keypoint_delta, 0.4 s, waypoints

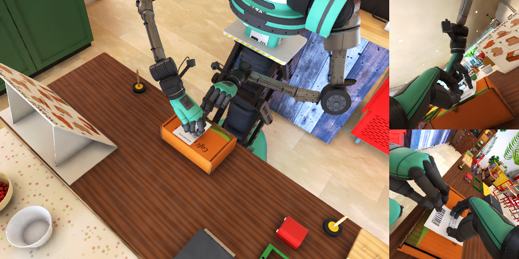R 42 776 593, 2 100 -1, 76 -2 -66, 28, tips 15 25 124, 23 69 126, 6 68 126, -10 40 66, -22 39 60. L 87 757 647, -46 57 -68, 33 82 47, 13, tips 15 -33 124, 23 -61 125, 6 -61 125, -10 -40 66, -22 -39 60. Base. Camera 1750, 5 80 60, 100 -6 0

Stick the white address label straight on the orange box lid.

R498508500498501503505500497t498499500i500499500m500500499r499500500l500500500 L498501498499496498502504502t500500500i500500500m500500500r500500499l501499499 B500500500
